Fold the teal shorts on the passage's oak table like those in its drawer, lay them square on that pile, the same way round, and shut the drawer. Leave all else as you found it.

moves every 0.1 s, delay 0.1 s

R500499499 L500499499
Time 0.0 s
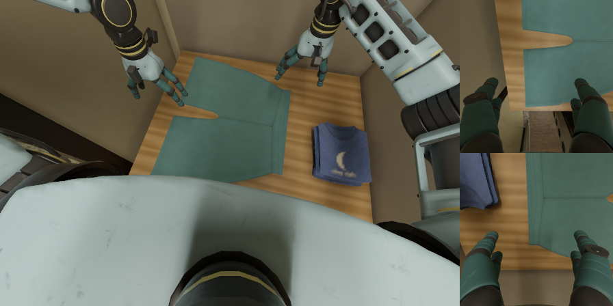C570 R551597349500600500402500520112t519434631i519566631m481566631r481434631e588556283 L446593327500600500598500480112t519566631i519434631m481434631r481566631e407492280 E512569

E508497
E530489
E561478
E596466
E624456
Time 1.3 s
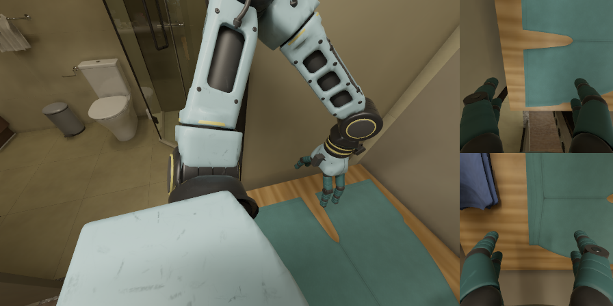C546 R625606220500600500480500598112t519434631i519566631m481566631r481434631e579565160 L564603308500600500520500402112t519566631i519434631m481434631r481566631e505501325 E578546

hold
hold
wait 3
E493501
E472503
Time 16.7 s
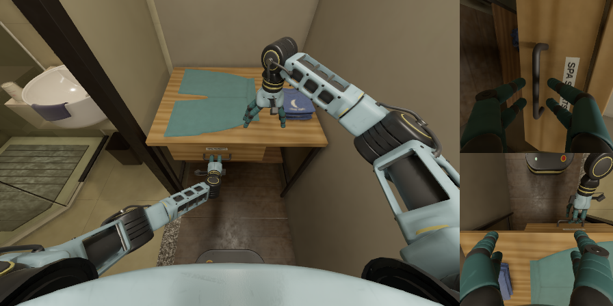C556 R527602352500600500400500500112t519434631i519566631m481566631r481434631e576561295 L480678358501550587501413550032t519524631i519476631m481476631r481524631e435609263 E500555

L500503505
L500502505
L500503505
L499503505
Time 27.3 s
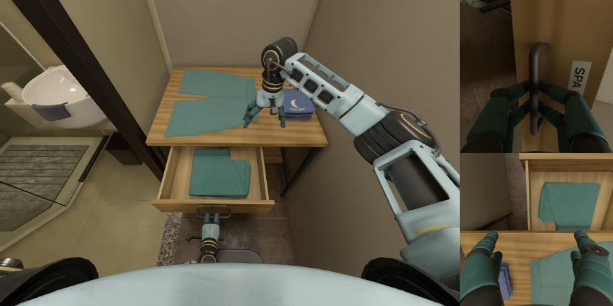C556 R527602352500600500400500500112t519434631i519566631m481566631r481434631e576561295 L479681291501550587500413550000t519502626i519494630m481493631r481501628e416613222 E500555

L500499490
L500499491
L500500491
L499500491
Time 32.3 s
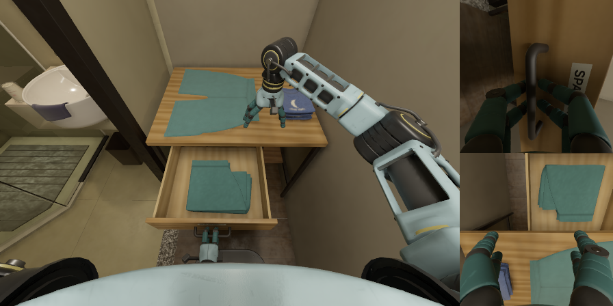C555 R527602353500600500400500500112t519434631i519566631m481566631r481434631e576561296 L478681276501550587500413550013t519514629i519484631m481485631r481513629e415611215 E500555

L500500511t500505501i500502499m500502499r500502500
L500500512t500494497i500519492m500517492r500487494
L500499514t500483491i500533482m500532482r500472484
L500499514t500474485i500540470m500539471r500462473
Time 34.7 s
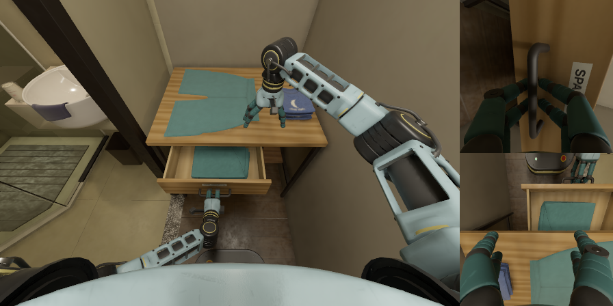C555 R527602352500600500400500500112t519434631i519566631m481566631r481434631e576561295 L479681318501550587500413550007t519511630i519487630m481487630r481510630e423616233 E500555

L501499529
L500498528m500499500
L500499528
L500499528
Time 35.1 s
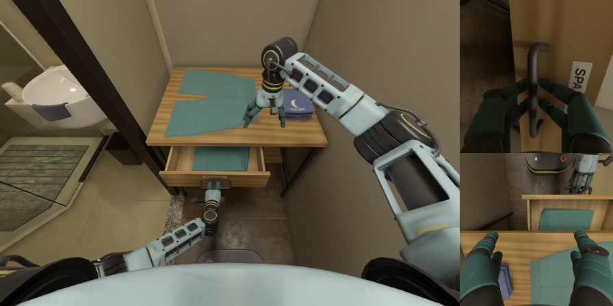C556 R527602352500600500400500500112t519434631i519566631m481566631r481434631e576561295 L479681328501550587500413550008t519511630i519487630m481486630r481511630e426616238 E500555

L500499528
L500499527
L500499526
L500499526
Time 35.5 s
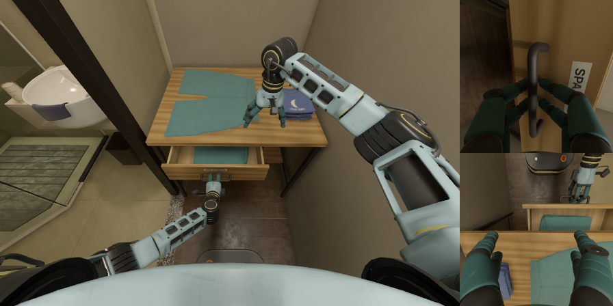C556 R527602352500600500400500500112t519434631i519566631m481566631r481434631e576561295 L479681337501550587500413550009t519512630i519487630m481486630r481511630e430615244 E500555

L500499525
L500499525
L500499524
L500499523
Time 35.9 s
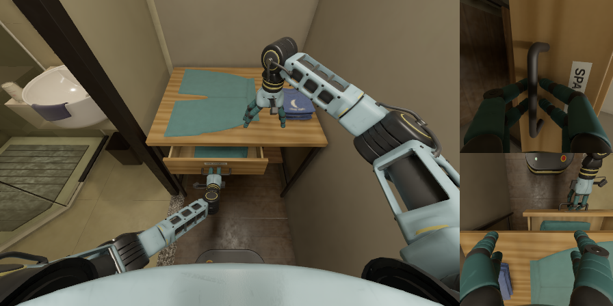C556 R527602352500600500400500500112t519434631i519566631m481566631r481434631e576561295 L479681345501550587500413550009t519512630i519487630m481486630r481512630e434614250 E500555

L500499522
L500499521
L500499520
L500499519
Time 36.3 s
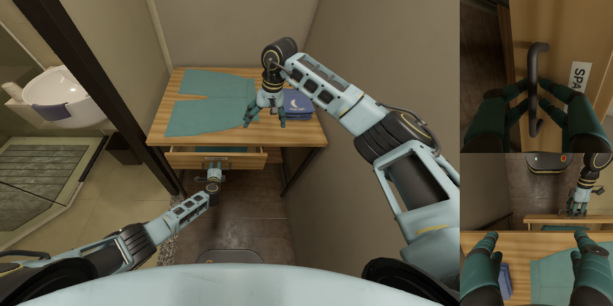C556 R527602352500600500400500500112t519434631i519566631m481566631r481434631e576561295 L480681353501550587500413550009t519512630i519487630m481486630r481512630e437613255 E500555

L500499517
L500499516m500501500
L500499515
L500499514
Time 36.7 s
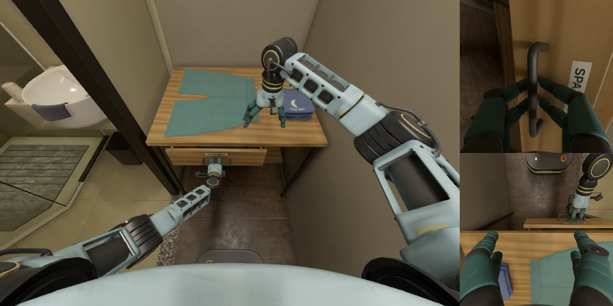C556 R527602352500600500400500500112t519434631i519566631m481566631r481434631e576561295 L480681358501550587500413550009t519512630i519487630m481487630r481512630e441611260 E500555

L500499512
L500499510
L500499508m500499500
L500499507
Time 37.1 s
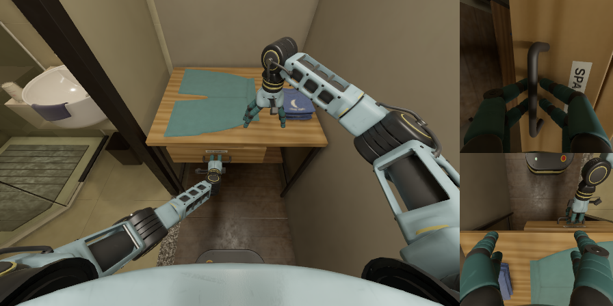C556 R527602352500600500400500500112t519434631i519566631m481566631r481434631e576561295 L480681362501550587500413550009t519512630i519487630m481487630r481512630e443609263 E500555

L500499505
L500499503
L500499502m500501500r500501501
hold
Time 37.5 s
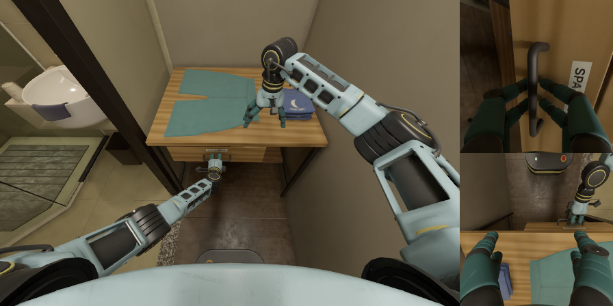C556 R527602352500600500400500500112t519434631i519566631m481566631r481434631e576561295 L480681363501550587500413550009t519512630i519487630m481486630r481512630e445608264 E500555

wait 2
L500499498
L499499497t500504501i500497501m500497501r500504501
L499500496t500512501i500489501m500489501r500512501
L499500496t500518501i500482501m500482501r500519501
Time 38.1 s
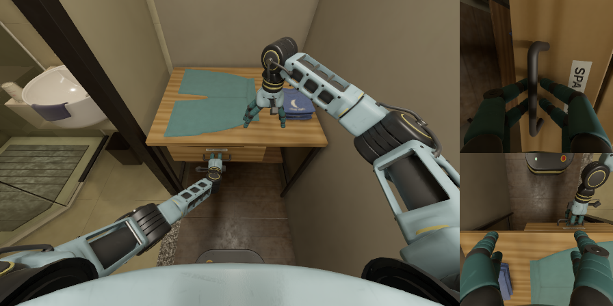C556 R527602352500600500400500500112t519434631i519566631m481566631r481434631e576561295 L480681363501550587500413550012t519514630i519486631m481486631r481513631e444608264 E500555

L499499496t500518501i500483500m500483500r500519500
L500498497t500516501r500517500
L499498497t500512500r500513500
L499498496t500509500r500510500
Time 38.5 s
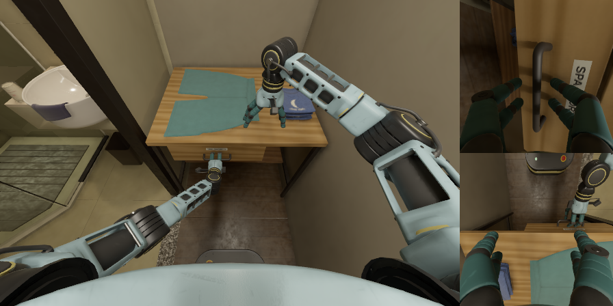C556 R527602352500600500400500500112t519434631i519566631m481566631r481434631e576561295 L480681362501550587500413550047t519531631i519468631m481469631r481531631e444609263 E500555

L499497493t500507500
L500495490
L500493487t500494500i500509499m500509499r500491499
L499492486t500480497i500526493m500526493r500471494
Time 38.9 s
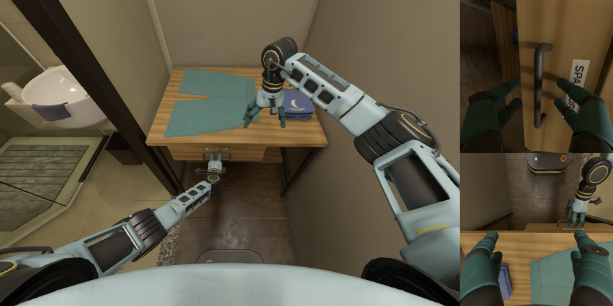C556 R527602352500600500400500500112t519434631i519566631m481566631r481434631e576561295 L480680360501550586500414550056t519539631i519467631m481467631r481539631e441611260 E500555

L499491486t500495500i500499500m500498500r500496500
L499490485
L497487482r500511502
L495482479
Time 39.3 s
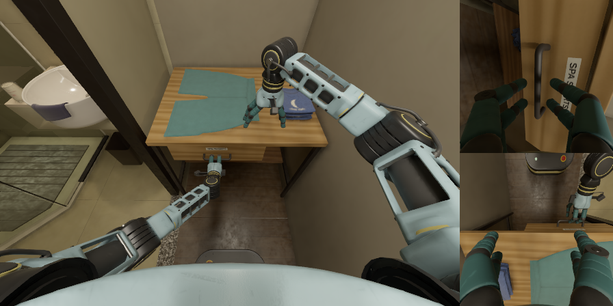C556 R527602352500600500400500500112t519434631i519566631m481566631r481434631e576561295 L480677355501550586500414550043t519531631i519472630m481471630r481530630e436613254 E500555

L492479476
L491477474e474504478
L491477474e474502479
L492477474
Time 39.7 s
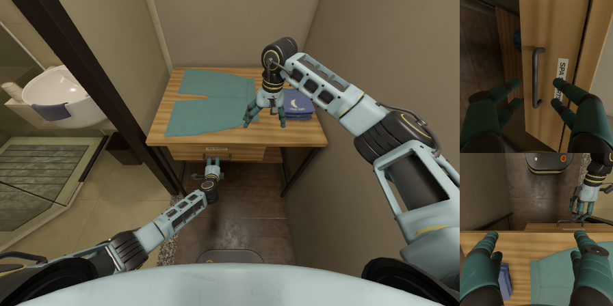C556 R527602352500600500400500500112t519434631i519566631m481566631r481434631e576561295 L477671348501551586500414551049t519533631i519468631m481467631r481532631e428615246 E500555

L492478475
L492478475
L492478475
L492478476
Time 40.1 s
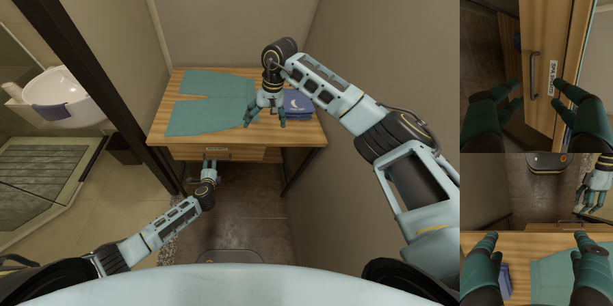C556 R527602352500600500400500500112t519434631i519566631m481566631r481434631e576561295 L475663339501551586500414551049t519533631i519468631m481467631r481533631e421615239 E500555

L495484482
hold
hold
hold
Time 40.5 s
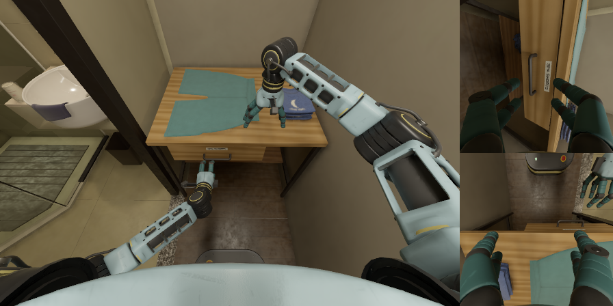C556 R527602352500600500400500500112t519434631i519566631m481566631r481434631e576561295 L473659334501550586500414550049t519533631i519468631m481467631r481533631e418614236 E500555

hold
R499500498500500501500
R493503496499498504500
R482509492498494511500
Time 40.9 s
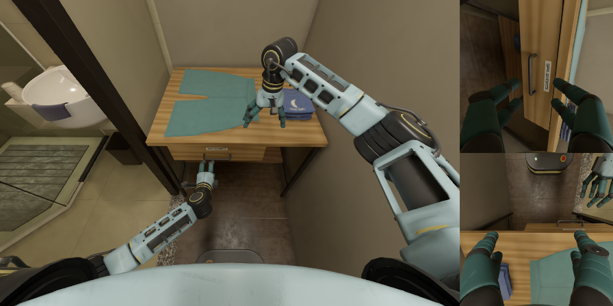C556 R527602352499600500400499500112t519434631i519566631m481566631r481434631e576562295 L473659334501550586500414550049t519533631i519468631m481467631r481533631e418614236 E500555

R467515487497489520500
R452517481496485530500e503523493
R438515475496483541500e505528490
R428507470496483551500e507534485
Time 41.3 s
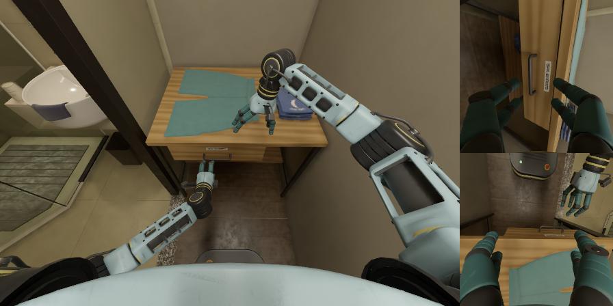C556 R512608347471595493406470486112t519434631i519566631m481566631r481434631e577568293 L473659334501550586500414550049t519533631i519468631m481467631r481533631e418614236 E500555

R424494469498487560500e509541479
R428476474500495568500e510547473
R441459485501507572500e511550467
R459444502499521573500e509550462
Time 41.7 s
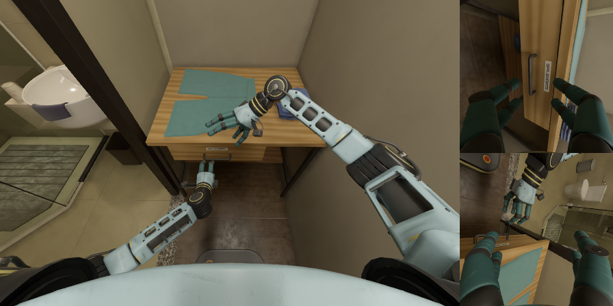C556 R487602338417554487449416479112t519434631i519566631m481566631r481434631e580582286 L473659334501550586500414550049t519533631i519468631m481467631r481533631e418614236 E500555

R479438520490534569500e505547460
R500442538477544564500e500543460
R520460551461549558500e495540461
R537491558448551551500e492537460
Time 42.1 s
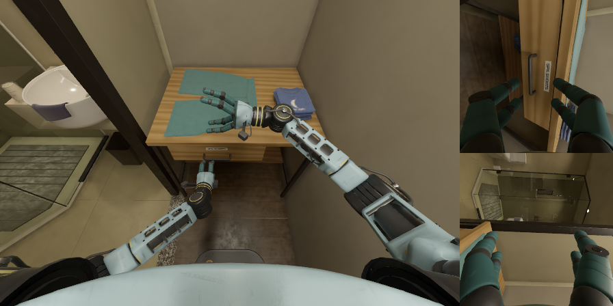C556 R482581349404485525517401504112t519434631i519566631m481566631r481434631e581595274 L473659334501550586500414550049t519533631i519468631m481467631r481533631e418614236 E500555

R549529554436549542500
R552563542430545534500
R550579527429539526500e489525466
R548574516434535519500
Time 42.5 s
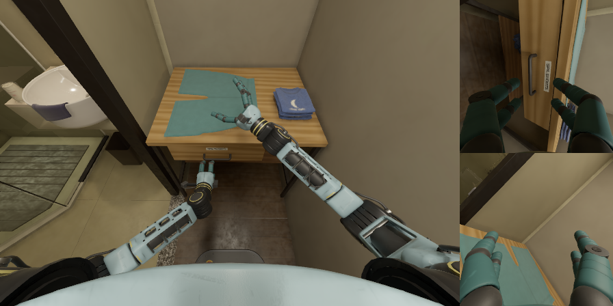C555 R499595366440492580567440544112t519434631i519566631m481566631r481434631e579605262 L473659334501550586500414550049t519533631i519468631m481467631r481533631e418614236 E500555

R547558509442532514500
R547540504449531510500e492503501
R547527497455531508500e493499507
R545519489460530506500e495496511
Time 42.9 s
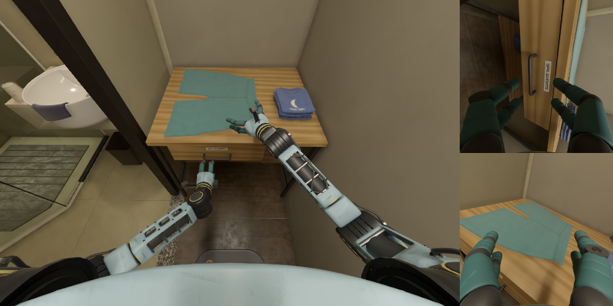C556 R516612369468538587589480542112t519434631i519566631m481566631r481434631e577607260 L473659334501550586500414550049t519533631i519468631m481467631r481533631e418614236 E500555

R542515482464529505500e495496511
R537511477468526504500e495496510
R532507475472524503500e495497510
R526505475476520502500e495497509
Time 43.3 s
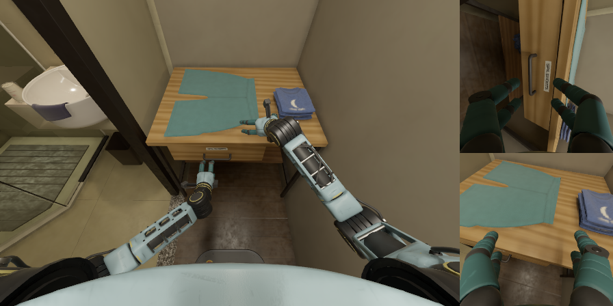C555 R529618362489567573598497518112t519434631i519566631m481566631r481434631e576606262 L473659334501550586500414550049t519533631i519468631m481467631r481533631e418614236 E500555

R521503476480517501500e496497508
R516501480484513501500e497497507
R512500485489510500500
R507499491493506500500
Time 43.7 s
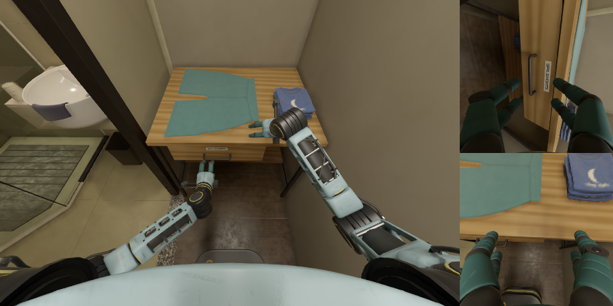C555 R535619355499580560600500502112t519434631i519566631m481566631r481434631e575605264 L473659334501550586500414550049t519533631i519468631m481467631r481533631e418614236 E500555

R503499495
hold
hold
hold
hold
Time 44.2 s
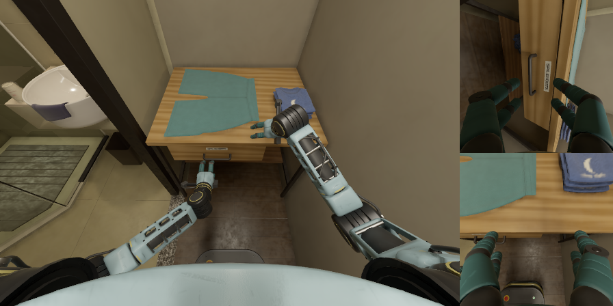C556 R536619354501582557600500499112t519434631i519566631m481566631r481434631e575605265 L473659334501550586500414550049t519533631i519468631m481467631r481533631e418614236 E500555

hold
R500499498
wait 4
L500496502502501500500
L502487510507503499500
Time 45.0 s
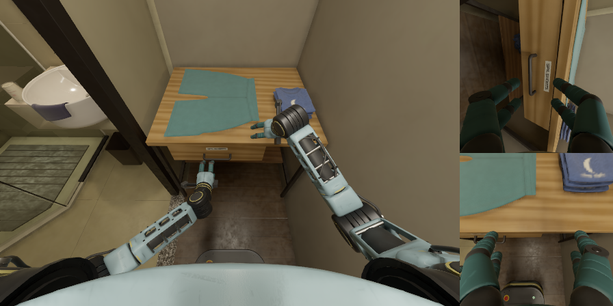C556 R536619354501582557600500499112t519434631i519566631m481566631r481434631e575605265 L473658334501550587500413550049t519533631i519468631m481467631r481533631e418614236 E500555

L505471523514507499500
L510451536522513500500
L517432544530519502500e496496517
L524416545536526505500e496496519
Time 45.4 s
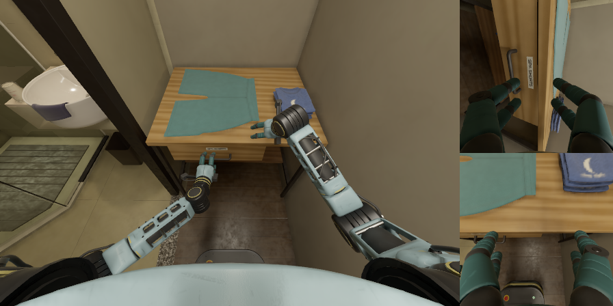C556 R536619354501582557600500499112t519434631i519566631m481566631r481434631e575605265 L476645345512531594505405531049t519533631i519467631m481467631r481533631e416613240 E500555

L530409538539533510500e496495521
L535412528538539518500e494493525
L535426517534542528500e493491527
L528449510527541538500e493489529
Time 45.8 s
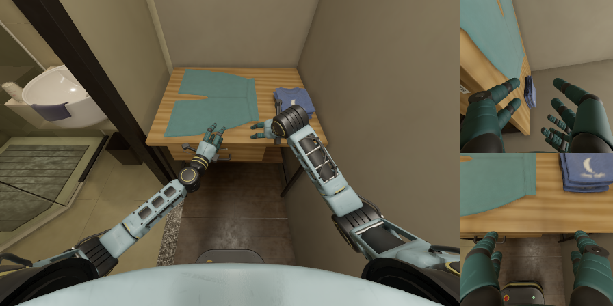C556 R536619354501582557600500499112t519434631i519566631m481566631r481434631e575605264 L488616356548496588523404483049t519533631i519467631m481467631r481533631e414611248 E500555

L513474509518536548500e493488529
L491497513508527555500e493486529
L463514521499515559500e492484530
L434521529493502560500e491483529
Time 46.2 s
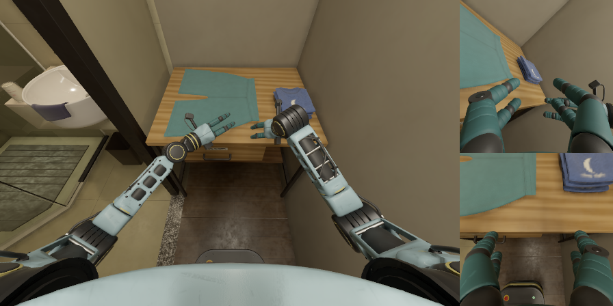C556 R536619353501582557600500499112t519434631i519566631m481566631r481434631e575605264 L489612360572521566560434455049t519533631i519467631m481467631r481533631e412607257 E500555

L411518533489491556500e492483526
L398509530487481550500e494484524
L396498523487475543500e496485521
L404490514488473535500e497487518
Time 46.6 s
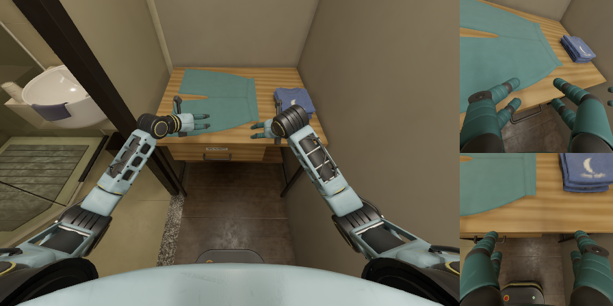C556 R536619353501582557600500499112t519434631i519566631m481566631r481434631e575605264 L458618370537563568593476473049t519533631i519467631m481467631r481533631e409602264 E500555

L420486507491475526500e498490515
R500499499 L442487502494481518500e499493511
L466491500496488511500
L485495499
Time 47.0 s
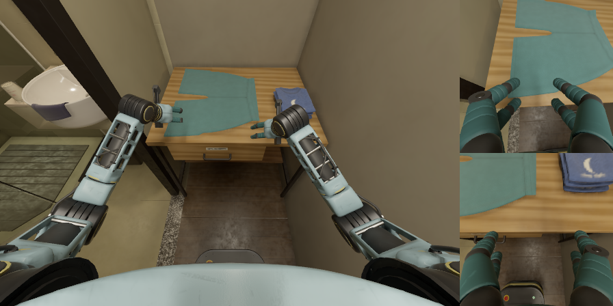C556 R536618353501582557600500499112t519434631i519566631m481566631r481434631e575605264 L435614372504574567600498496049t519533631i519467631m481467631r481533631e408599267 E500555

hold
L500499499500499501500
L501499499
hold
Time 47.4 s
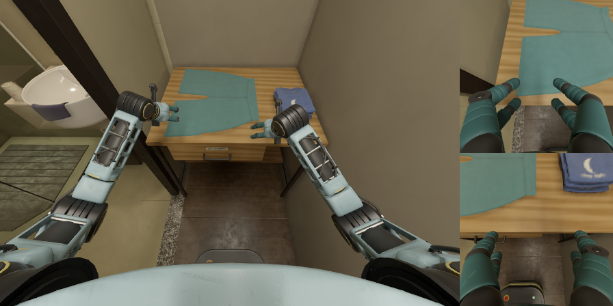C556 R536618353501582557600500499112t519434631i519566631m481566631r481434631e575605264 L433613372501575567600500499049t519533631i519467631m481467631r481533631e408599268 E500555

hold
B502500500
B507500500
B513499500
B519499500
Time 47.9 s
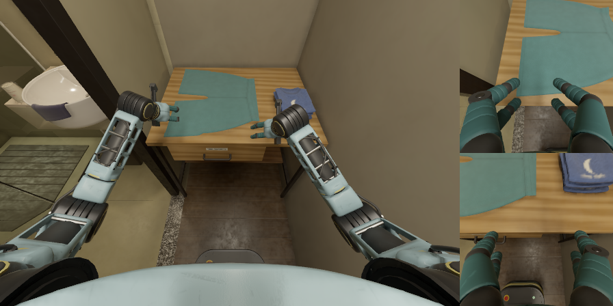C555 R536618354501582557600500499112t519434631i519566631m481566631r481434631e575605266 L434613373501574567600500499049t519533631i519467631m481467631r481533631e409599270 E500555

B525499500
B530499500
B535499500
B539498499
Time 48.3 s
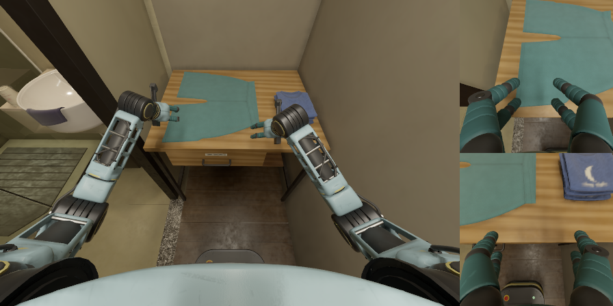C555 R536618354501582557600500499112t519434631i519566631m481566631r481434631e575605267 L434614373501574567600500499049t519533631i519467631m481467631r481533631e409599270 E500555

B544498499
B548498499
B552498500
B554498500
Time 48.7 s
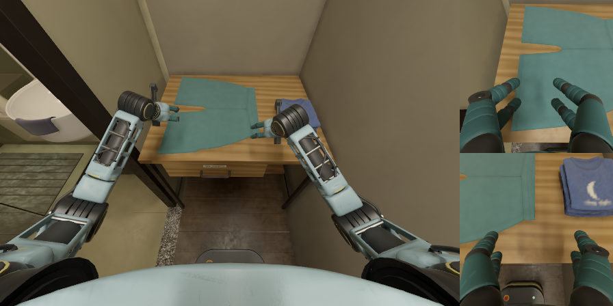C555 R536618354501582557600500499112t519434631i519566631m481566631r481434631e575605268 L434613373501574567600500499049t519533631i519467631m481467631r481533631e409599271 E500555

B557498500
B559498499
B561497499
B562497499
